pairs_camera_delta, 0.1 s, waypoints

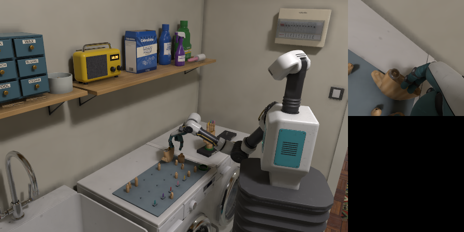R 14 189 1727, -2 94 35, -81 -22 54, 44, tips 15 19 125, 23 78 126, 7 78 126, -10 40 66, -22 39 60. Base. Camera 1761, 3 -94 -35

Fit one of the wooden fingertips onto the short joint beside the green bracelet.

position x=+18 y=+14 z=-20 rotation rx=-0.4 ry=+10.3 rz=+3.8 grip=-6 thumb thumb_x=+0 thumb_y=+1 thumb_z=+0 index index_x=+0 index_y=-2 index_z=+0 middle middle_x=+0 middle_y=-1 middle_z=+0 ring ring_x=+0 ring_y=+0 ring_z=+0 little little_x=+0 little_y=+0 little_z=+0 | base forward=+0 left=+0 turn_left=+0.0
